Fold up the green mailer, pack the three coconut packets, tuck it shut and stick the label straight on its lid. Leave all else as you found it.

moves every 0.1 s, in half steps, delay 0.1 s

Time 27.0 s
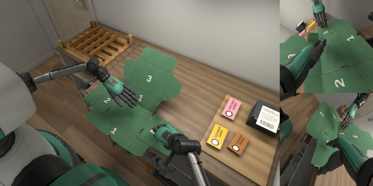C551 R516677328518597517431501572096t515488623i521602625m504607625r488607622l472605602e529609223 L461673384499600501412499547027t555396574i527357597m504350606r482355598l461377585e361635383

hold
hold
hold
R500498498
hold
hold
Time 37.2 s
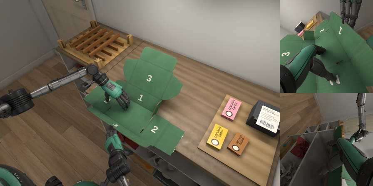C551 R468684331532583546425492565096t515488623i521604625m504607625r488607622l473603603e508635218 L459680385503600500413503549096t515511623i521394624m503393626r487393622l472397603e368634358

R530458532473500518500 Lt500499500
R533462536475500518500l496503498 Lt500499501
R535466539475500518500l495503498 Lt500498501m501501501
R538474543473500518500 L498522498502500510500t499497501m501502501
R539488545473502518500l495503498 Lm502502501
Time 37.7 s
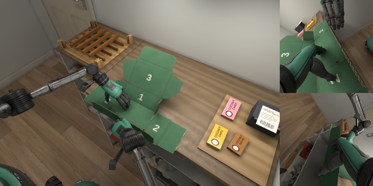C551 R474674337518595525424497565096t515488623i521604625m504607625r488607622l473604603e512630232 L459680385503600500413502549096t516510623i521394624m502391625r487393622l472397603e368634358

R538498543477502515500l495504498 Lm502503501
R530504532482502512500 Lt500498500
R519506522489502507500 Lm502504502
R511506512r497499500l501499500 Lm503504502
R507504505l503498501 Lm503505502
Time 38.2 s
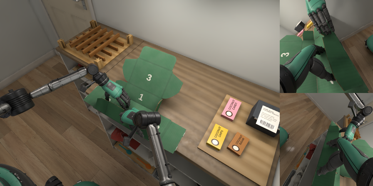C551 R480673345506600507424500565096t515488623i521604625m504607625r491607621l468607601e510630246 L459681385502600500412502548096t516509623i521394624m503391625r487393622l472397603e368634358

R503502497502502500500r496499500l503498501
R501500487507502496500r496499500l502498502 Lm503506502
R497500470516504490500r495499501l501499501 Lt499499500
R491502451523504485500r496498501 Lm503507502
R487512441527502482500
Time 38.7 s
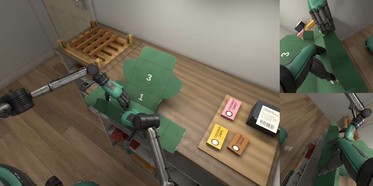C551 R480673342509599513424499565096t515488623i521604625m504607625r488608621l472604603e511630240 L459681386502600500412502548096t516509623i521394624m504391625r487393622l472397603e368634358

R488522439529502481500r498497501 Lt499498500
R495530442527502484500r501499500 Lt499497501m502507502
R503532442520502487500r502500500
R517522437503504497500r502501500 Lm502508503
R527508437489508507500 Lt499498500m503508503
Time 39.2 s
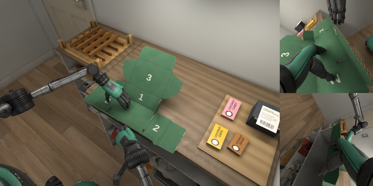C551 R479678327524590536425494566096t515488623i521604625m504607625r486606622l472604602e512626216 L460681386502600500412502548096t516509623i521394624m504392625r487393622l472397603e368634358

R522502460489506507500
R510500488
Lt499497501m503508502
Lt499498501
hold
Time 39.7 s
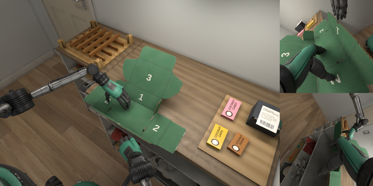C551 R482679318523592530428495569096t515488623i521604625m504607625r487607622l472604602e512620209 L460680386502600500412502548096t515508623i521394624m504393625r487393622l472397603e368634358

hold
Lt499499500m503509502
R503502503
Lt500499500
Lt500498500
hold
Lt500499500m502509502
R502500500496502501500
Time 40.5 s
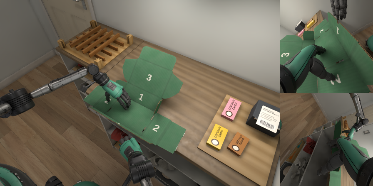C551 R483679318523592530428495569096t515488623i521604625m504607625r487607622l472604602e512620209 L460680386502600500412502548096t515508623i521394624m504393625r487393622l472397603e368634358

R519494475482506510500
R540490448466512522500
R551492445459512528500
R551498462461510527500
R545500498471506519500
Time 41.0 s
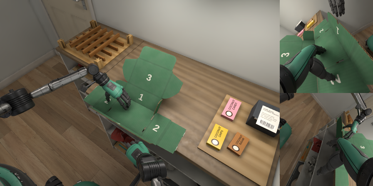C551 R489678309512599510432501574096t515488623i521604625m504607625r487607622l472604602e513615207 L460680385502600500412502548096t515508623i521394624m504393625r487393622l472397603e368634358

R540500530484504510500e510516543
R535500547e507522552 Lm503509503
R535500556e506522552
R533500558e502526555
R533500558500498500500 Lm503510502
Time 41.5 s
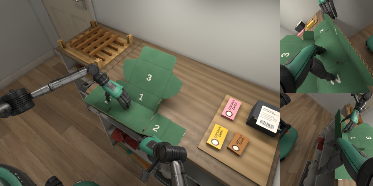C551 R499678315503600496434505575096t515488623i521604625m504607625r487607622l473604602e515620218 L460680385503600500412502548096t515508623i521394624m504393625r487393622l472397603e368634358

R530500561500496500500
R526500562500492498500l498502499 Lt501499500
R516500562500492498500l498502499
R502500563502492500500m499501500
R481500564502490500500l500499500 Lt500498501
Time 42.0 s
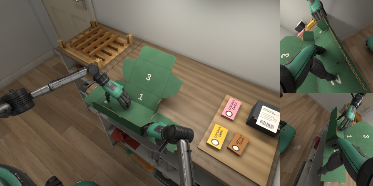C551 R506678330503600496431505572096t515488623i521604625m506604626r487607622l472605602e514625234 L460680386503600500412502548096t516507623i521394624m504397625r487393622l472397603e368634358

R464500559500488498500m497505499l500499500 Lt499502501m503501502
R451502546498484498500m496507498 Lt499504500
R443502529498480498500m497506498
R450502513500482498500i502507498m500501500 Lt500504499m502494501
R466502504500488500500i502506498m501498500 Lt500503499m502491501
